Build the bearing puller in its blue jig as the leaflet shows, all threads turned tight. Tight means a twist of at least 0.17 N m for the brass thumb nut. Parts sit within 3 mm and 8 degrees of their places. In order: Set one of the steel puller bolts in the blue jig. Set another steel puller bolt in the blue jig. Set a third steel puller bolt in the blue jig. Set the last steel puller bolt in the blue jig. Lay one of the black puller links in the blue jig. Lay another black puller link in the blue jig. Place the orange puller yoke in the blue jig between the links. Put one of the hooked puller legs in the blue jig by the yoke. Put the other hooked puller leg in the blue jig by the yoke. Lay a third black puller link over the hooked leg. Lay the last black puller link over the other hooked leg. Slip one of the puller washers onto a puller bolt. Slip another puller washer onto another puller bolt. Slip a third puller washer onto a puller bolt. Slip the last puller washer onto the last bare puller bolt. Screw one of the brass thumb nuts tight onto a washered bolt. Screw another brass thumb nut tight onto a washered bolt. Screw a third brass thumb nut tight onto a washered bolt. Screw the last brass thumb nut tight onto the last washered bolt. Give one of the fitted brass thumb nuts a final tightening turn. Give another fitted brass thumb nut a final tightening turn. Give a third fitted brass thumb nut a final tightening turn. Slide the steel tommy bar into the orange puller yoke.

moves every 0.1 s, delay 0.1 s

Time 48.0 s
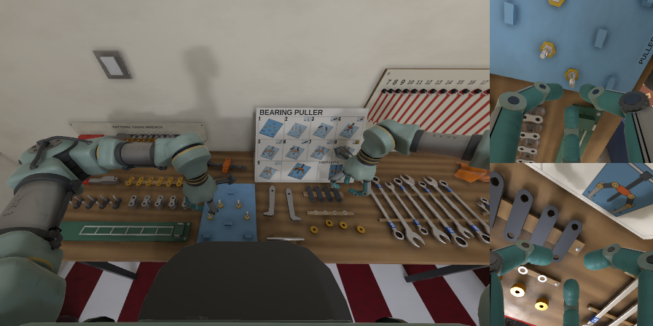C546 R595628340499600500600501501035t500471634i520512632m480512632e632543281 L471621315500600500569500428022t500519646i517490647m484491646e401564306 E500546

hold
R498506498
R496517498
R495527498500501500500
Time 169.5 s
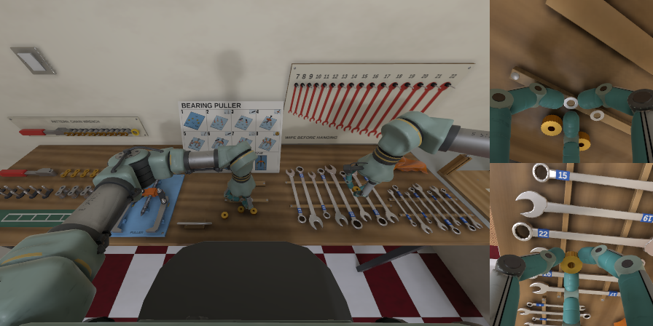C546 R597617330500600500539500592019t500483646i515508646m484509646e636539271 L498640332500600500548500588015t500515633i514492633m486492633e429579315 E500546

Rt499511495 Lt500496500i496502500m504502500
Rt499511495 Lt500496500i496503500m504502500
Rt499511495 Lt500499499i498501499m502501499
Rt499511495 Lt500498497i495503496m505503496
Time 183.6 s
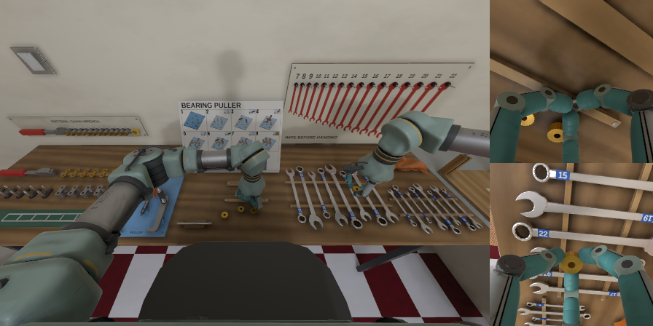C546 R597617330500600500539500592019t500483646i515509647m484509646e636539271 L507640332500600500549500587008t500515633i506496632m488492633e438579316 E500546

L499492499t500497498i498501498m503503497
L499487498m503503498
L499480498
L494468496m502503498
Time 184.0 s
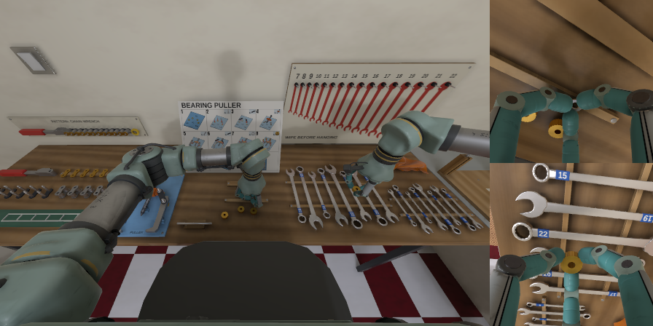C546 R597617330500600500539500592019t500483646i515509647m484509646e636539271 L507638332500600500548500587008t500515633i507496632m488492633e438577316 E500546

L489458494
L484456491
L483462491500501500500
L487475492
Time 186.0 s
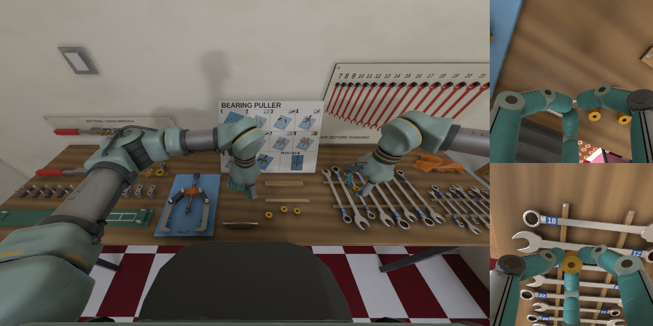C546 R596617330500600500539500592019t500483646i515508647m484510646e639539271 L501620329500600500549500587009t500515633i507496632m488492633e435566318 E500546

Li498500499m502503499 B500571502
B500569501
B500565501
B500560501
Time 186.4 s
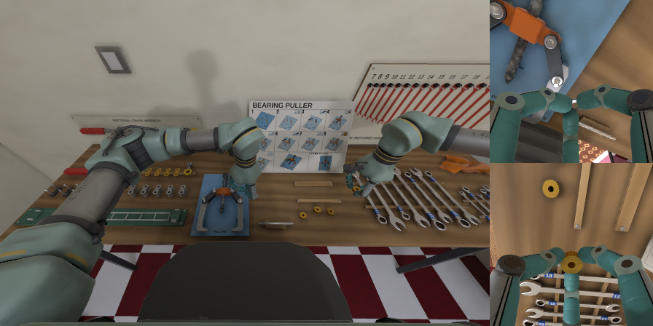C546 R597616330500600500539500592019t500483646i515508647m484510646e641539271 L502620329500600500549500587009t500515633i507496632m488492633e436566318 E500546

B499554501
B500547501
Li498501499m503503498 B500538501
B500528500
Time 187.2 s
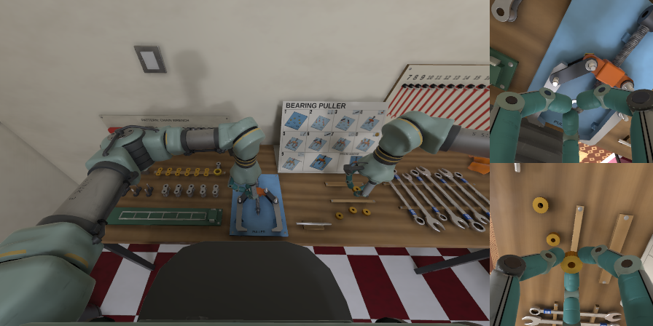C546 R597616330500600500539500592019t500483646i515508647m484510646e638539271 L502620329500600500549500587009t500515632i506496632m488492633e433566318 E500546

Rt499511495i486493493m514492493
hold
Lt500497498i498501499m503503498
Lm502503498
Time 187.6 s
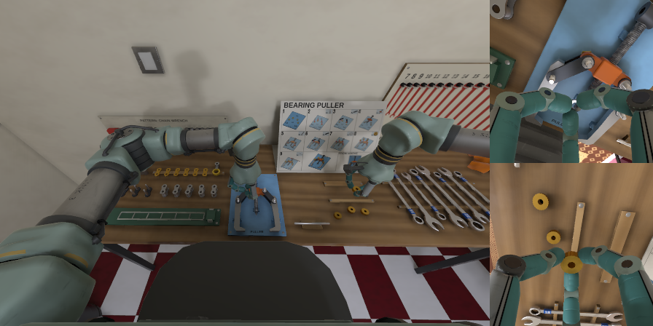C546 R597617330500600500539500592019t500483646i515509647m484509646e636539271 L501620330500600500549500587009t500515632i507496632m488492633e432566318 E500546

hold
hold
R499500498 L493507496
L487515494
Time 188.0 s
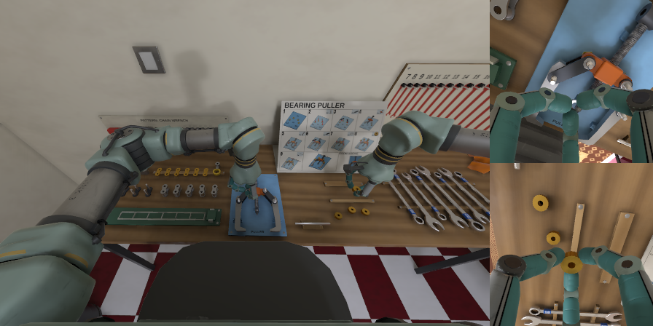C546 R597617330500600500539500592019t500483646i515509647m484509646e636539271 L502620329500600500549500587009t500515632i507496632m488492633e432566318 E500546

L481521493500501500500
L481521492
L486515494
L493509495
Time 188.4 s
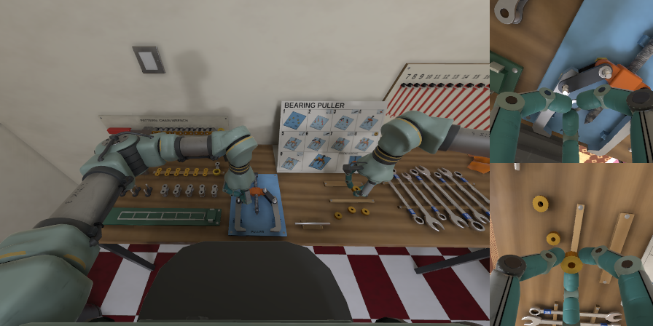C546 R597617330500600500539500592019t500483646i515509647m484509646e636539271 L497626328500600500550500587009t500515632i506496632m488492633e428569317 E500546

hold
Li498502499m503503498
hold
Rt499511495i487491493m514493493 Lt500496497i498502498
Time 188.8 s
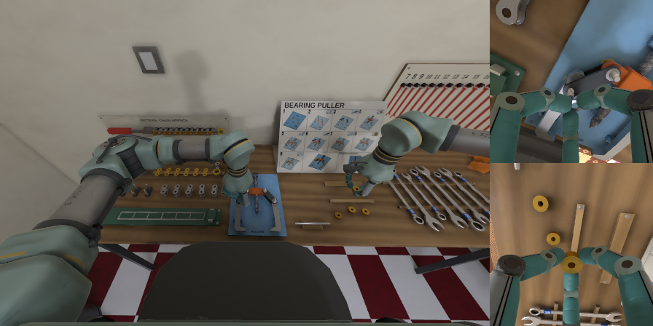C546 R597617330500600500539500592019t500483646i515509647m484509646e636539271 L496628327500600500550500587009t500515633i507496633m488492633e426571316 E500546

hold
L496503499
L494505499
L494505499
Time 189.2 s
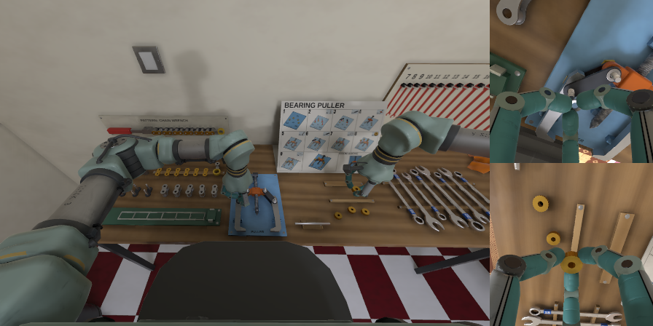C546 R597617330500600500539500592019t500483646i515509647m484509646e636539271 L495628327500600500550500587009t500515632i507496632m488492633e426571316 E500546

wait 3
Rt499511495
hold
hold
Rt499511495 L499501499
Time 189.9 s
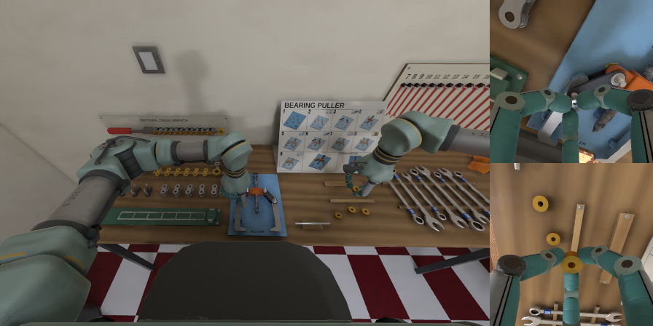C546 R597617330500600500539500592019t500483646i515509647m484509646e636539271 L494629327500600500550500587009t500515632i507496632m488492633e425571315 E500546

Rt499511495 L499503499
Rt499511495 L499505499
Rt499511495 L499506498
Rt499511495 L499505498
Rt499511495
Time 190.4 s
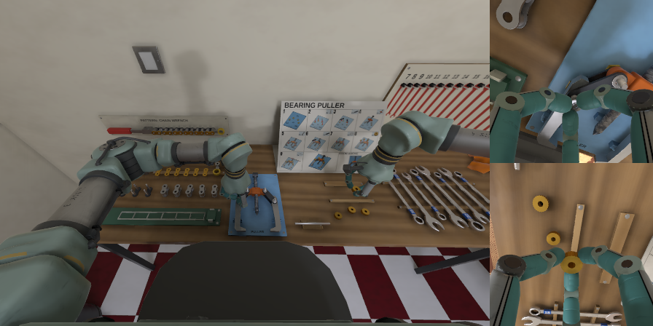C546 R597617330500600500539500592019t500483646i515509647m484509646e636539271 L494630328500600500550500587009t500515632i507496632m488492633e425572315 E500546

Rt499511495
Rt499511495
Rt499511495
Rt499511495
Rt499511495
Rt499511495 L499503498
Rt499511495 L499506498
Rt499511495 L499508498
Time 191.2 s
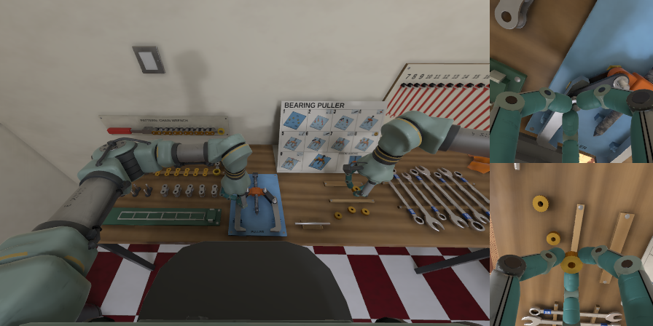C546 R597617330500600500539500592019t500483646i515509647m484509646e636539271 L494631328500600500550500587009t500515632i507496632m488492633e425572315 E500546

Rt499511495 L499508499
Rt499511495 L499506499
Rt499511495
Rt499511495
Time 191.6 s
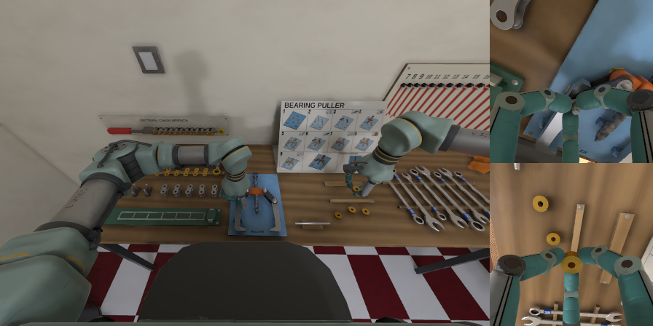C546 R597617330500600500539500592019t500483646i515509647m484509646e636539271 L494633328500600500550500587009t500515632i507496632m488492633e424574315 E500546

Rt499511495
Rt499511495
Rt499511495
R497500499t499511495 Lt500497498m502502498
R486500500500497500500t499511495 Lt500499500i499501500m501501500
R470502501500494500500t499511495 Lt500501500i501500500m499500500
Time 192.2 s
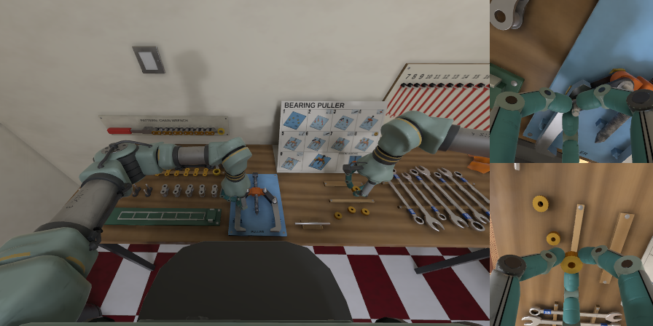C546 R596617330500600500539500592019t500483646i515509647m484509646e636539271 L494633328500600500550500587009t500515632i507496632m488492633e424574315 E500546

R450503503500490500500t499511495 Lt500502500i502499500m498499500
R433505505500486500500t499511495m515493493 L499498499t500504500i504498500m496498500
R421505506500484500500t499511495 L499487499t500503500i505497500m497499500
R416506507500483500500t499511495 L496474498500498500500t500501500i506496500m499500500
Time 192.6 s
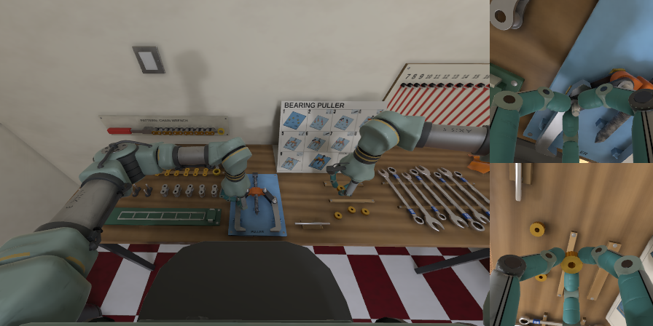C546 R581618332500600500529500596019t500483646i515509647m484510646e631538279 L494633328500600500550500587014t500517633i509495632m486491633e424574315 E500546

R414506507500483500500t499511495 L481463494500490500500t500499500i505497500
R413507506500482500500t499511495 L462460490500478500500
R413507506500482500500t499512494i486492492m515492492 L440468485500466500500
R412506506500482501500t499512494 L424479481500456500500e433503471
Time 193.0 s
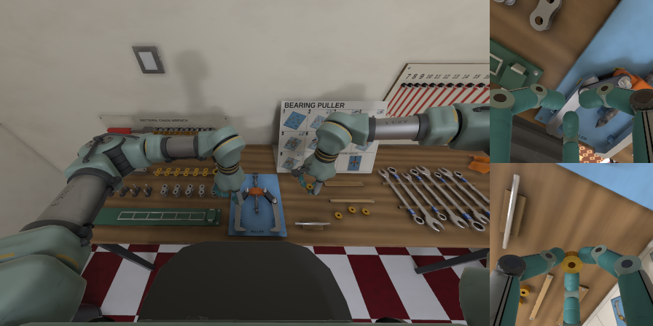C546 R555620334501600500511500599019t500483646i515508647m485510646e615537297 L488623326500600500539500592018t500517633i514491632m486491633e420568314 E500546

R413506506500483501500t499512494 L414489479500450500500
R414506506501483501500t499511495 L411493478500448500500
R415506507501483500500t499511495 L411494478500447500500
R418507506501483500500t499510495i487492493m514492492 L414495478499449500500
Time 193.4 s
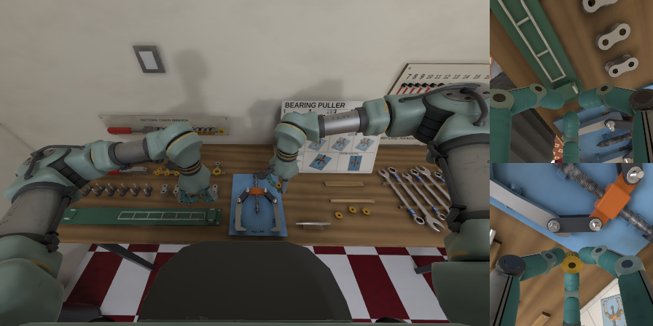C546 R529621336500600500492500600019t500483646i515509647m485510646e595538311 L462618320500600501487499599018t500517633i515491633m486491633e398569303 E500546

R429506505500485500500 L425496481499455500500
R444504503500488501500 L440496485499464501500
R466503501 L462497490500477501500
hold
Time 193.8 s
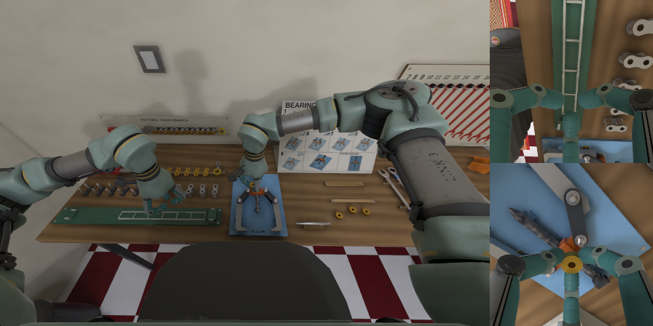C546 R507623338501600500476501597019t500483646i515509647m485509646e573539319 L440617315501600500443500582018t500517633i515491633m486491633e378570284 E500546

hold
R500500499
hold
hold
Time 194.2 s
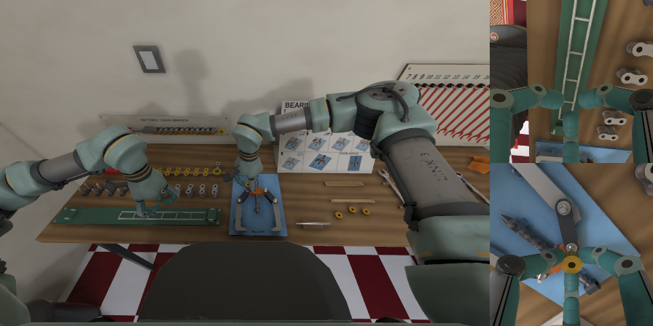C546 R504623339500600500474500597019t500483646i515509647m485509646e569540319 L436616314500600500438500578018t500517633i515491633m486491633e374569280 E500546

hold
L501500498
L502500498
L503500498
hold
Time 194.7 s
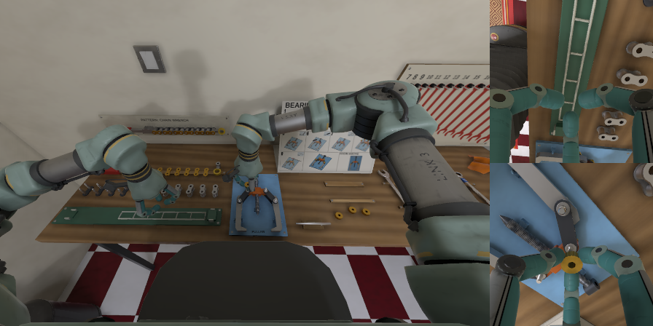C546 R504623339500600500474500597019t500483646i515509647m485509646e569540319 L436616314500600500438500578018t500517633i515491633m486491633e375569280 E500546

hold
hold
R501503498
R501505497
hold
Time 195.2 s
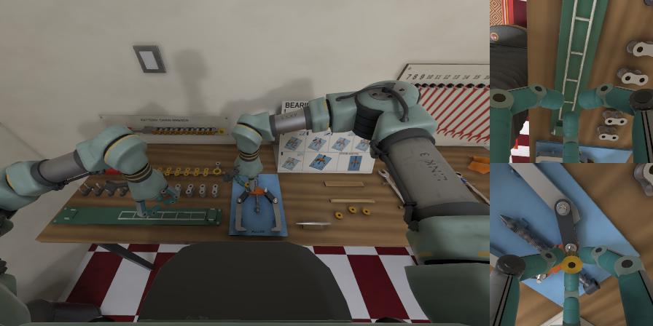C546 R504623339500600500474500597019t500483646i515509647m485509646e569540319 L436617314500600500438500578018t500517633i515491633m486491633e375569280 E500546

hold
R501502498
R501501498
hold
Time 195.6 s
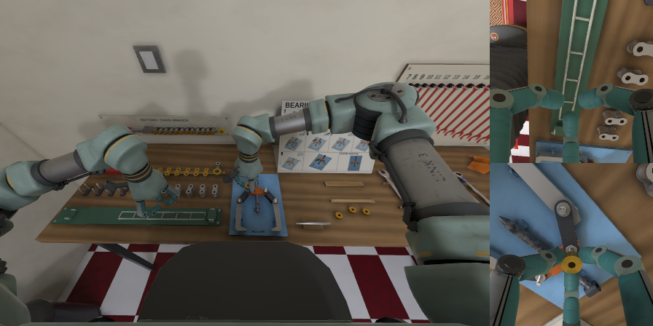C546 R504625338500600500474500597019t500483646i515509647m485509646e569541319 L436617314500600500438500578018t500517633i515491633m486491633e375569280 E500546

hold
R501501498
R501502498501500500500
R501504498
R501506498
R501508498
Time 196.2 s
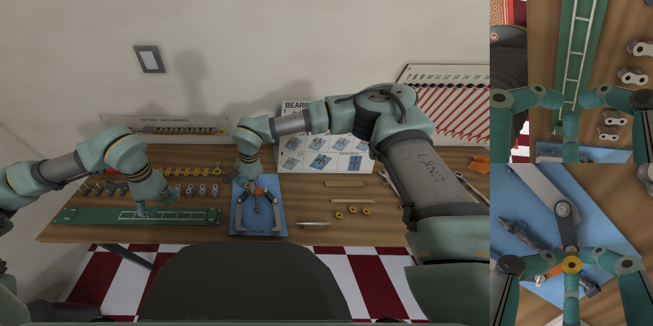C546 R504625338500600501474499597019t500483646i515509647m485509646e569541320 L436617314500600500438500578018t500517633i515491633m486491633e375569280 E500546

R501509498
hold
hold
hold
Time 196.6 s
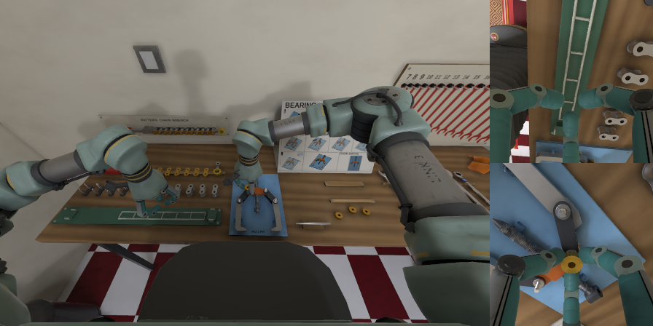C546 R504628338500600501474499597019t500483646i515509647m484509646e569543320 L436617314500600500438500578018t500517633i515491633m486491633e375569280 E500546

hold
R501500498500508500500t499510496m512494494
R501500499500519500500t499509496i489493494m511495495
R502500499500538500500t499508496m510495495
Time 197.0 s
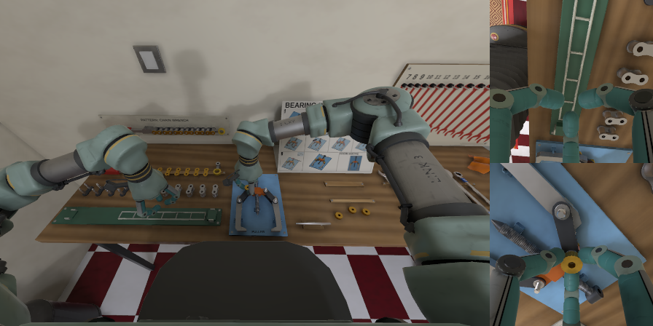C546 R504628338500600501478499597019t500483646i515509647m484509646e569543320 L436617314500600500438500578018t500517633i515491633m486491633e375569280 E500546

R502500499500554500500t499507497i490494495
R501500498500566500500t499507497i491495495
R501501498500572501500t499507497i490497496
R501501498500575501500t499507497
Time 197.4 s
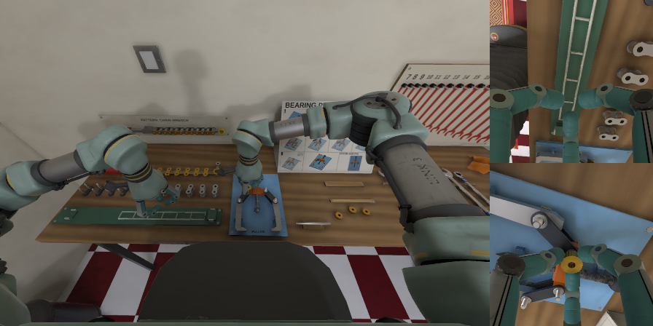C546 R504628339500600500533500594020t500483646i517507647m485511646e569545320 L436617314500600500438500578018t500517633i515491633m486491633e375569280 E500546

R501500498500575501500t499507497i489497495m510493495
R501500498500576500500t499508496i487496494m510492494
R501500498500575500500t499509496i486496494m511491494
R501500498500576500500t499509496
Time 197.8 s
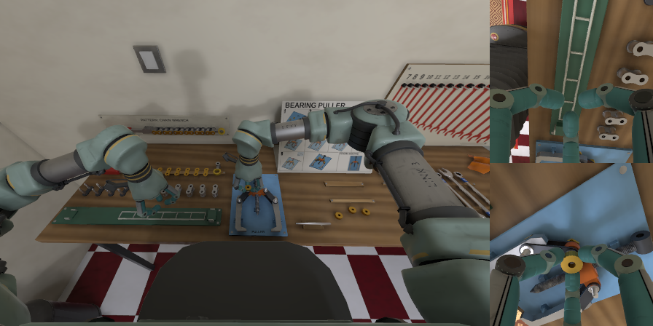C546 R504628339500600500591500541020t500483646i517508647m485510646e571549320 L436617314500600500438500578018t500517633i515491633m486491633e375569280 E500546

R501500498500575500500t499509496
R501500498500576500500t499509496
R501500498500575500500
R501500497501575500500e499526499
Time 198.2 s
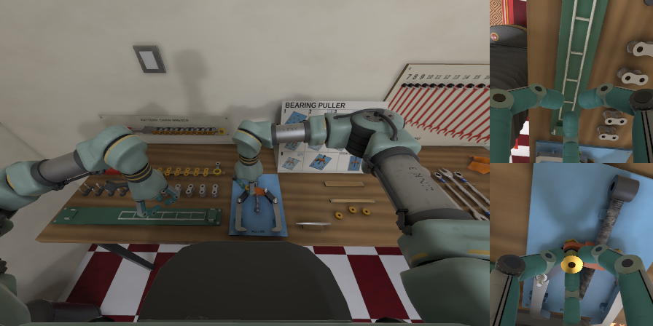C546 R504628339500600500593500462020t500483646i516508647m485510646e572554320 L436617314500600500438500578018t500517633i515491633m486491633e375569280 E500546

R501500497501575500500
R501500497500576500500
R501500498500576500500
R501500498500576500500i486497494m511491494
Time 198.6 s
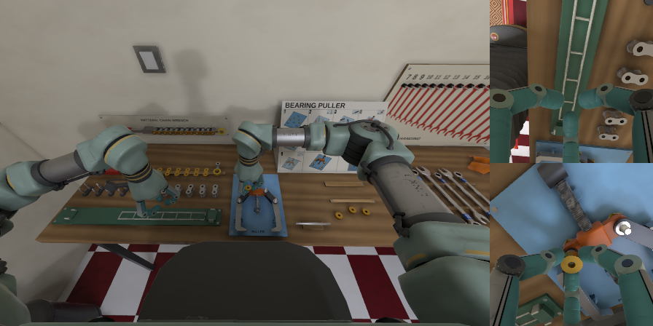C546 R504628338500600500537500407020t500483646i516508647m485510646e573560319 L436617314500600500438500578018t500517633i515491633m486491633e375569280 E500546

R501500498500575500500
R501500498500575500500
R500500498500575500500
R500500498500576500500
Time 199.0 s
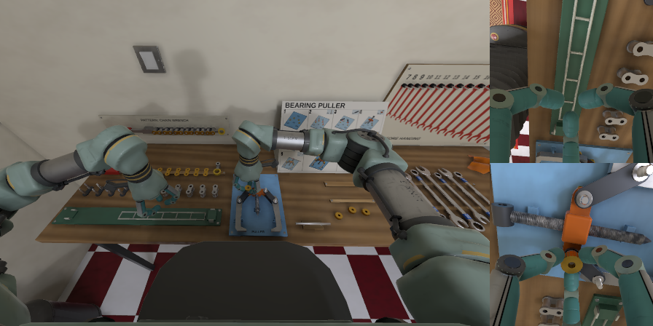C546 R505628338500600500458500409020t500483646i515509647m484509646e573567319 L436617314500600500438500578018t500517633i515491633m486491633e375569280 E500546

R500500498501576500500
R501500498501575500500t499507497i489496495m510494495
R501500498501571500500t499505498i491497496m508496496e494514498
R501500499500553501500t499506498i491496496m509496496
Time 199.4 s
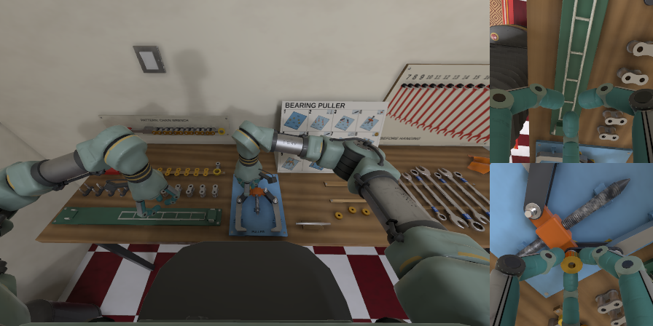C546 R505628338501600500405501468020t500483646i515510647m483509646e572573318 L436617314500600500438500578018t500517633i515491633m486491633e375569280 E500546

Rt499505498m510495495
hold
R501500499500504500500
hold
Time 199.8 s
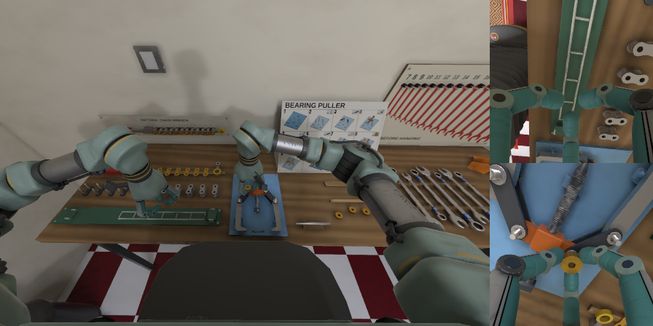C546 R505628339500600500400500504020t500482646i515509647m484509646e572575317 L436617314500600500438500578018t500517633i515491633m486491633e375569280 E500546

hold
R500500498500499500500t500504498i493497497m507496497
R500500498500494500500t500502499i498499499m502499499
R500500498500474500500t500499500i501500500m499500500
R501500498500452500500t500498500i502501500m498501500
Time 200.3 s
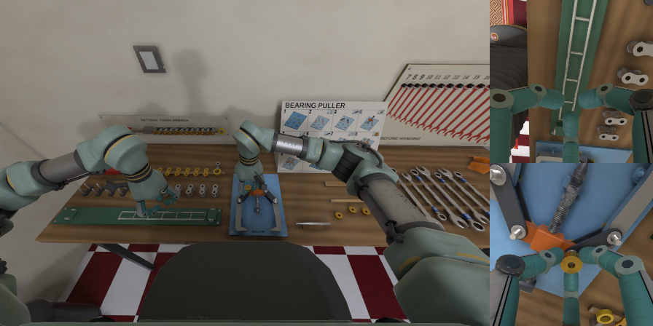C546 R505628339500600500400500503021t500482646i515509647m483509646e572575317 L436617314500600500438500578018t500517633i515491633m486491633e375569280 E500546

R501500498500434500500t500497500i503502500m498502500
R501500498500426500500t500497500i503502500m498502500
R501500499500422500500i503502500m499501500
R501500499500421500500t500498500
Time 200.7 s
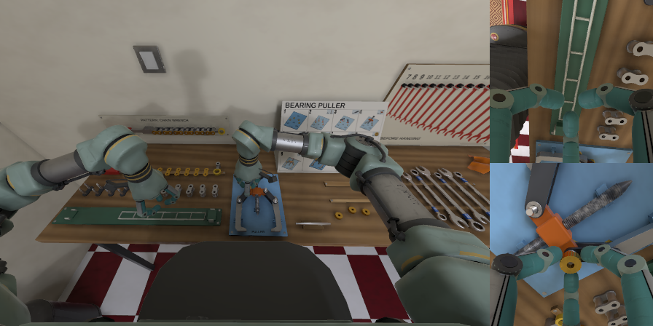C546 R504628338500600500415500447027t500479646i518511647m481511646e573569318 L436617314500600500438500578018t500517633i515491633m486491633e375569280 E500546

R501500499500421500500
R501500498500421500500i501500500m499500500
R501500498500421500500
R501500498500421500500
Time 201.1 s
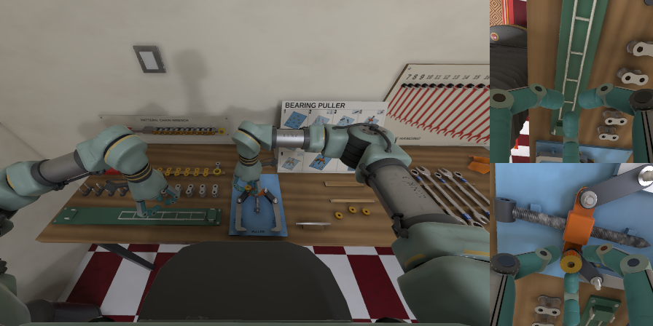C546 R504628339500600500484500401030t500477646i520512647m480511646e573562319 L436617314500600500438500578018t500517633i515491633m486491633e375569280 E500546

R501500498500421500500
R501500498500421500500
R501500498500421500500
R501500498500421500500
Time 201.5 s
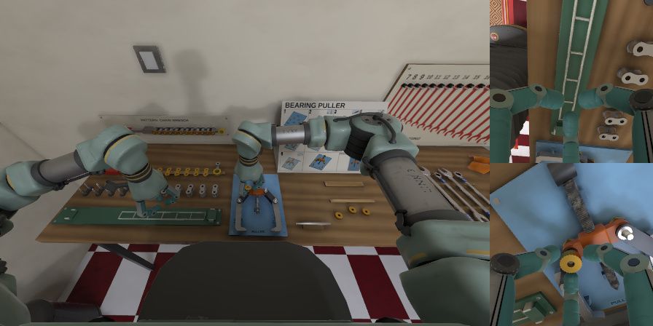C546 R505628338500600501564500423030t500477646i520512647m480511646e572555320 L436617314500600500438500578018t500517633i515491633m486491633e375569280 E500546

R501500498499420500500
R501500498500420500500
R501500499500421500500
R501500499500421500500
